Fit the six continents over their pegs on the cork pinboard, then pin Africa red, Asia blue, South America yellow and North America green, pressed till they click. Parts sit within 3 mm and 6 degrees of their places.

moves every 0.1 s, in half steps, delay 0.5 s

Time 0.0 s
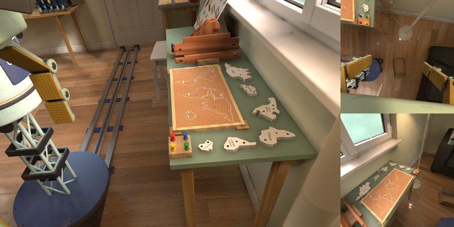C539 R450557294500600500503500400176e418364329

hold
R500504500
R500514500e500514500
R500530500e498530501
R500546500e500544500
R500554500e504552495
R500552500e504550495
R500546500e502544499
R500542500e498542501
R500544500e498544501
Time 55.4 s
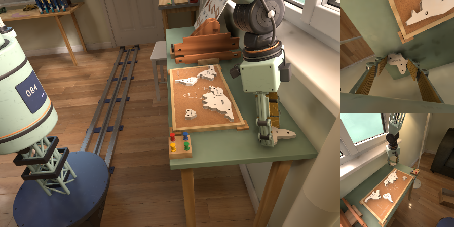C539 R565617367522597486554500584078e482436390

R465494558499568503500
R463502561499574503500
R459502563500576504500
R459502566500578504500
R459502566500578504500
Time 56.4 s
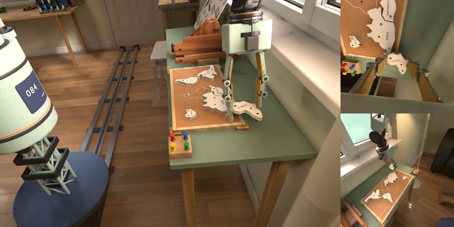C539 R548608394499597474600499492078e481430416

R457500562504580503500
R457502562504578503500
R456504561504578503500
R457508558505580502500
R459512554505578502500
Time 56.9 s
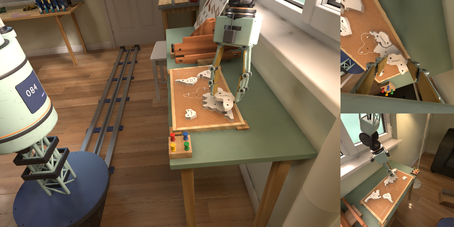C539 R537608410483597480571498429078e481431423

R467514543505570502500
R474512532503560501500
R485508518503544501500
R493506508503528501500
R498504501503514501500
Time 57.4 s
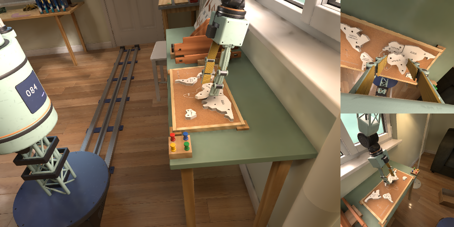C539 R526609426475597496508498400078e480430424

hold
hold
hold
R500504500
R500510500
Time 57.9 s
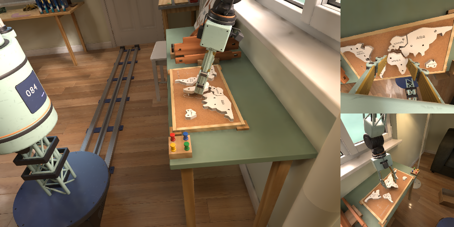C539 R521611432476597508467499406078e480429421

R500514500
R500514500
R500512500
R500512500
R500510500
R500508500500500500514
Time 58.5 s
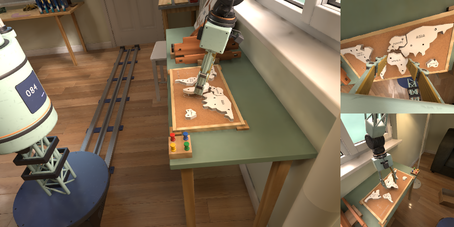C539 R521613431475597508467500406078e481430421

hold
hold
hold
hold
hold
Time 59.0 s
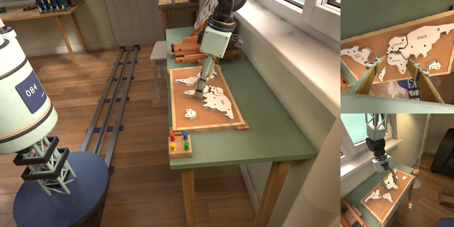C539 R521616431476597508467500406078e482433421

R500490500
R500478500
R496460493499502498500
R490450478499504498460
R476452447500508496460
R464464417498514492460
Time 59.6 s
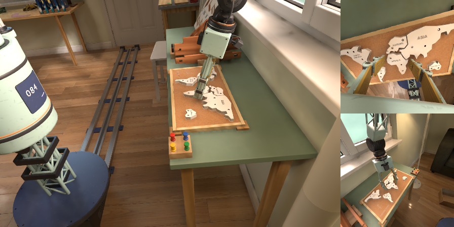C539 R521616431475597508467500406093e482432421

R451482394495518491460
R447492387495520491460
R444500385493520492463
R445498382492520490500
R445498382491520491500
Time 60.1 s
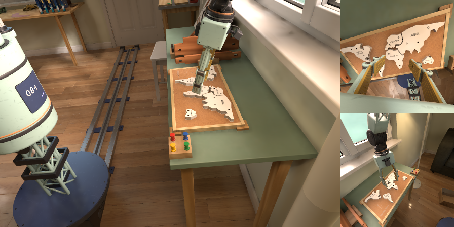C539 R518606424479597509463500407086e475420414

R446500384489520492500
R447504390489520492500
R451504399489520492500
R459504417490518494500
R471504443491514496500
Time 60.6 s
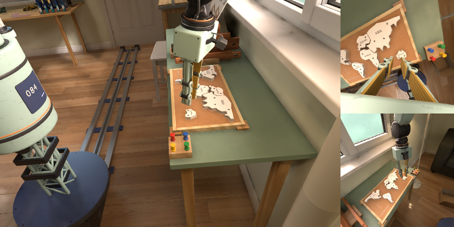C539 R504604395491599508446502416028e466411392

R484504467493510499500
R492504486494506501500
hold
R500502500
hold
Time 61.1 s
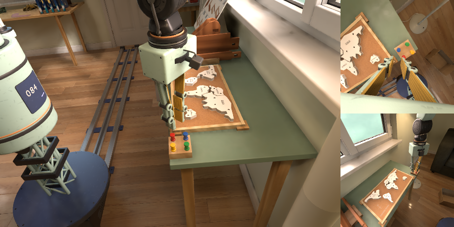C539 R492605368500600503432502427028e460407375

hold
R500510500
R500520500
R502530499
R502530499
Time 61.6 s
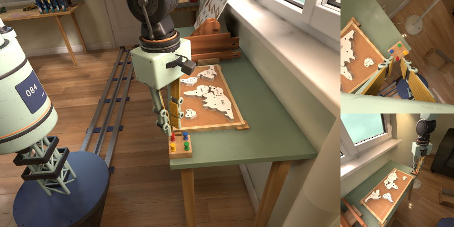C539 R491605366500600501430500429028e460407375

R500526500499500498500
R500522500
R500514500
R500508500
hold
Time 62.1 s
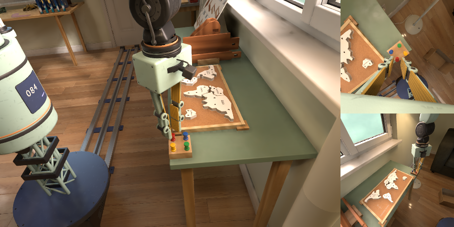C539 R491610366499600500430500429028e463412374

hold
hold
R500500500500500500472
hold
hold
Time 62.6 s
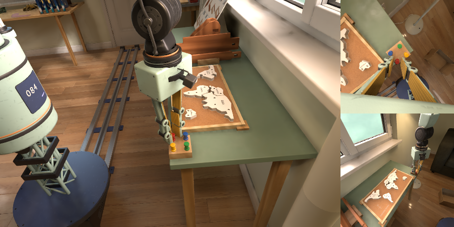C539 R491614366500600500430500429028e465414374

hold
hold
hold
hold
hold
R500490500
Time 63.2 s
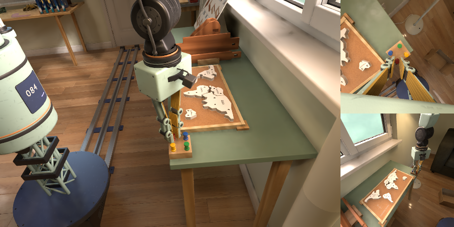C539 R491614366500600500430500429014e465414374

R500478500
R501458502
R506446511
R513448536
R526460563
R537478592
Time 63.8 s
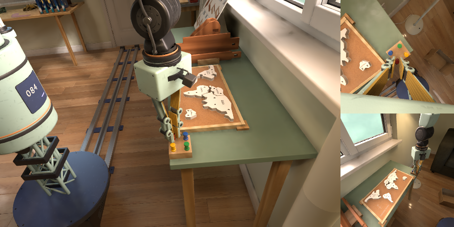C539 R491612366500600500430500429014e464413374

R544490610
R547500620
R547502620
R547504620
R547508620
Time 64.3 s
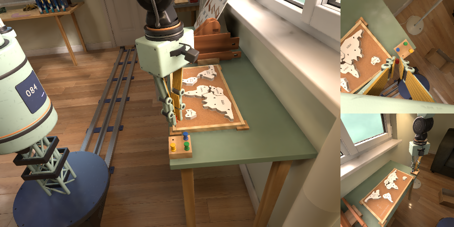C539 R495601378500600499430500429014e460404386

R545514615
R539518604
R533520585
R525518562
R515512535
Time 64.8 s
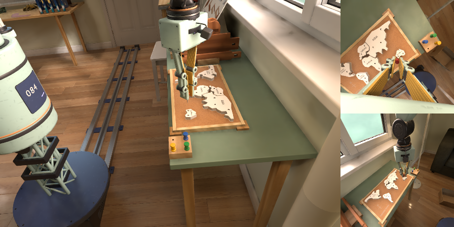C539 R507601409499600498430498429014e465407411

R506508515
R502502504
R500500500
hold
hold
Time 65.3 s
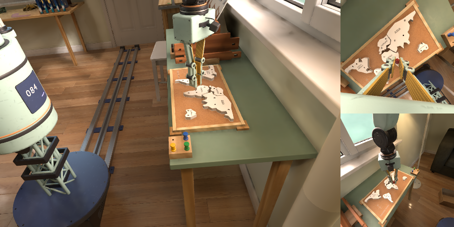C539 R515605428500600499430499429014e469412425

R500508500
R500514500
R500518500
R500516500
R500516500
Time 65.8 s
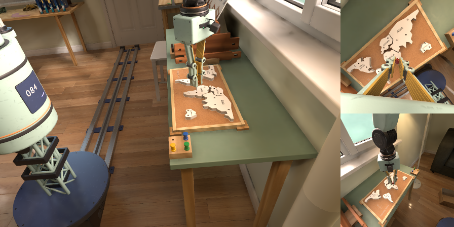C539 R515606429500600500430500429014e469412425

R500518500
R500518500
R500522500
R500518500
R500518500
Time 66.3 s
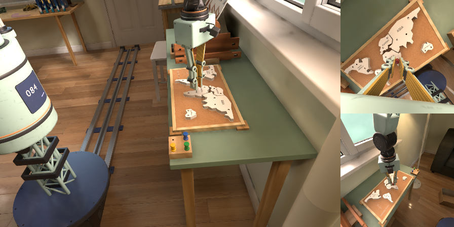C539 R515609429500600500430500429014e471415425

R500516500
R500510500
hold
hold
R500504500
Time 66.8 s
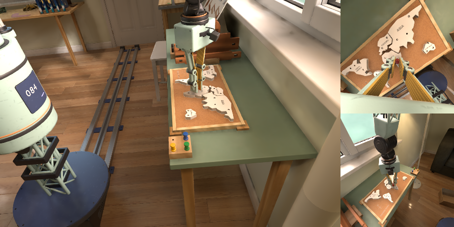C539 R515613429500600500430500429014e473418425

R500498500
hold
hold
R500498500500500500514
hold
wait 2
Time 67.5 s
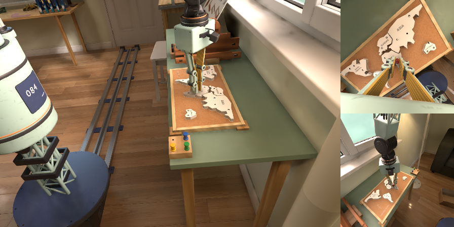C539 R515613429500600500430500429014e473418425

hold
hold
R500494500
R500486500
R500474496
R498462488
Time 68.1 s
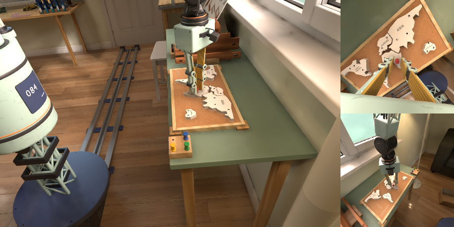C539 R515613429500600500430500429028e473418425

R492462468
R485472440500502500500
R479488411501504502500
R475498395501506502500
R474500389
R473500387498504501500
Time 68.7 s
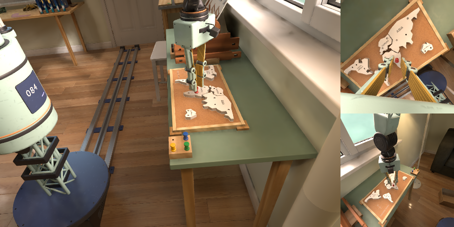C539 R515607427501600500430500429028e469412423

R473500387496504502500
R475500388496504502500
R474502391496504502500
R475504395498504501500
R478504410497504499500
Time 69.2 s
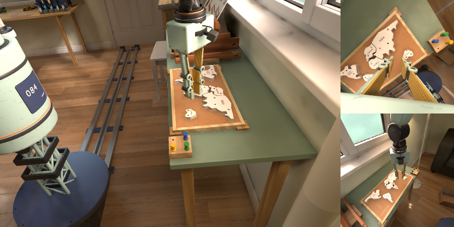C539 R509604403501600501428501431028e466409402

R482504430496504500500
R489504456
R495504478496502502500
R498502492
hold
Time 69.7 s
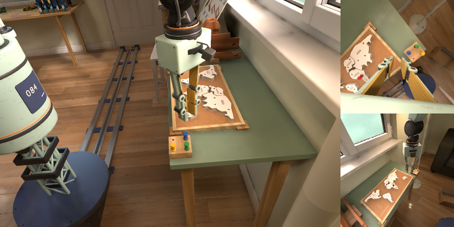C539 R502605372501600502425502434028e463409381

hold
R500510500
R500520500
R500530500
R500532500
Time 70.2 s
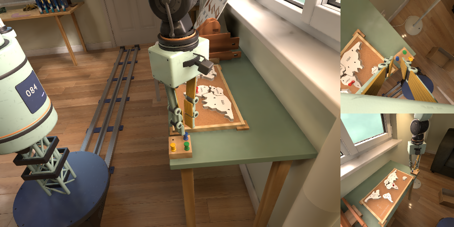C539 R501605366500600501424501435028e462410377

R502528499
R502522499
R500514500
hold
R500502500
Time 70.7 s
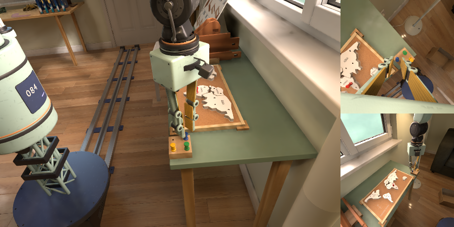C539 R501610366500600500424500435028e465414376

R500500500500500500472
hold
hold
hold
hold
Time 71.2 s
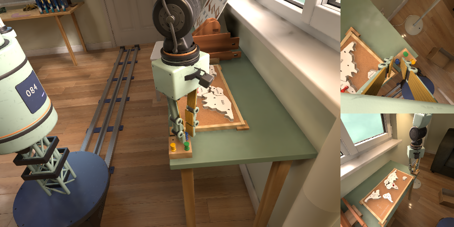C539 R501614366500600500424500435028e467417376

hold
hold
hold
R500490500
R500478500
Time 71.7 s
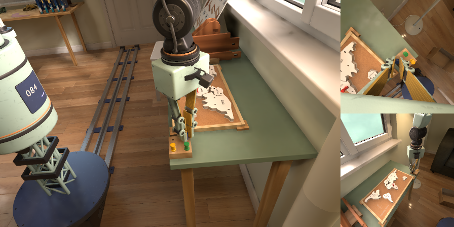C539 R501614366500600500424500435014e467417376

R502458504
R505448509
R520446528
R537458551
R555478572
R566492587
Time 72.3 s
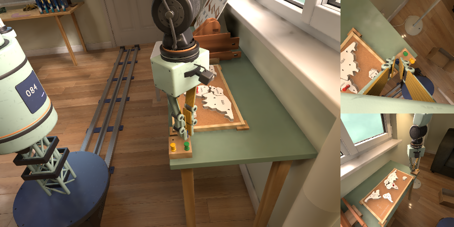C539 R501608366500600500424500435013e465413377

R570504594
R569508597
R566514592
R561520583
R550520566
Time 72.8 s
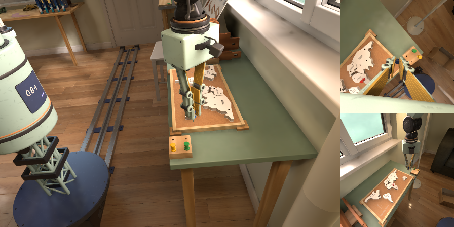C539 R511601380499600499424499435013e464408390

R536516549
R520510528
R509508513
hold
hold
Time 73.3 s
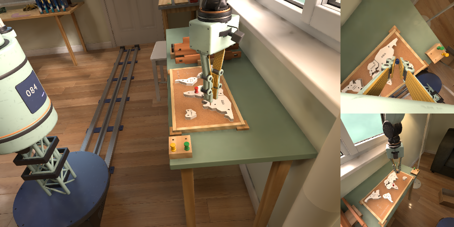C539 R527604403498600499424498435013e472416407

hold
hold
R500506500
R499512498
R500518500
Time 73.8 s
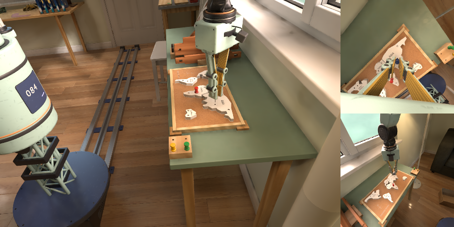C539 R530606406500600500424500435013e473418408

R500518500
R500518500
R500518500499500498500
R500518500
R500520500
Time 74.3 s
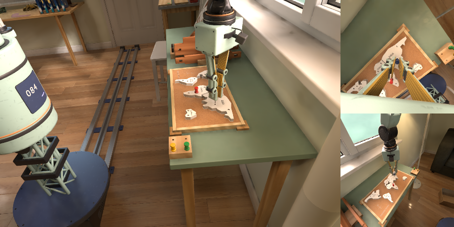C539 R530608406500600500424500435013e474419408

R500516500
R500518500
R500518500
hold
hold
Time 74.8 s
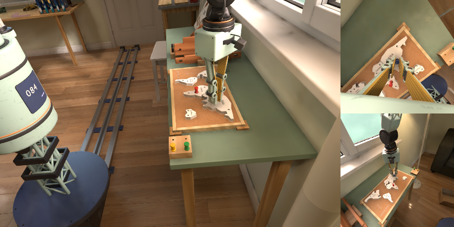C539 R530612406500600500424500435013e476422408

R500504500
R500498500
hold
hold
R500498500500500500514
hold
